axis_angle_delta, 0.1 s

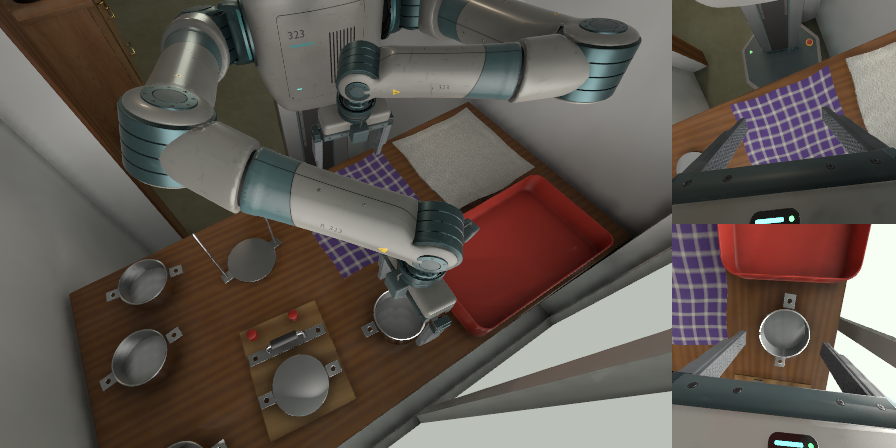R 672 -13 898, 0 -1 -100, 99 14 0, 128. L 319 -5 932, -23 0 -97, 0 100 0, 128. Base. Camera 837 -172 1527, -50 12 -86, 29 96 -3

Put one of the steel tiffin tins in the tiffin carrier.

right position: 0.0 0.1 -1.8; rotation: -0.58 0.80 0.14 0.1
left position: 0.0 0.0 -0.1; rotation: 0.31 0.95 0.05 0.1
